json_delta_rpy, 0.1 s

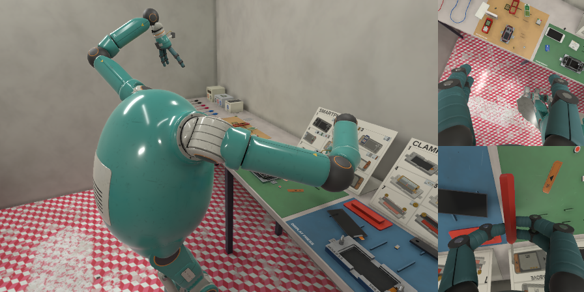R 524 -316 94, -4 3 -100, 31 95 2, 9, tips 0 -15 129, 12 12 130, -12 12 130. L 311 500 477, 42 5 -91, 14 -99 1, 126, tips 0 75 145, 12 -74 147, -12 -74 147. Base. Camera -296 -726 626, 53 74 -42, 81 -59 -2

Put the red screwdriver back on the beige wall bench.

{"right": {"position": {"x": -0.4, "y": -0.3, "z": -20.2}, "grip": 0.00}}
